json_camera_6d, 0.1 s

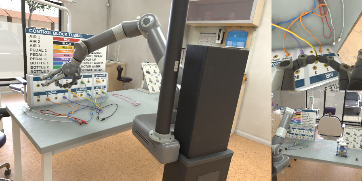R -449 -23 1178, -55 77 31, -64 -14 -76, 5, tips 0 -16 157, 30 126 155, 0 13 161, -30 122 159. Base. Camera 1283, 10 -97 -24
{"arm": {"position": [-0.449, -0.023, 1.178], "rotation": [0.542, 0.617, -0.570, -0.635, -0.143, -0.759], "gripper": 0.005, "thumb": [0.000, -0.016, 0.157], "index": [0.030, 0.126, 0.155], "middle": [0.000, 0.013, 0.161], "ring": [-0.030, 0.122, 0.159]}, "base": [0.000, 0.000, 0.000]}

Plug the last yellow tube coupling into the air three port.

{"arm": {"position": [-0.452, -0.023, 1.182], "rotation": [0.542, 0.622, -0.565, -0.632, -0.142, -0.762], "gripper": 0.000, "thumb": [0.000, -0.001, 0.148], "index": [0.030, 0.127, 0.156], "middle": [0.000, -0.014, 0.142], "ring": [-0.030, 0.126, 0.156]}, "base": [0.000, 0.000, 0.000]}
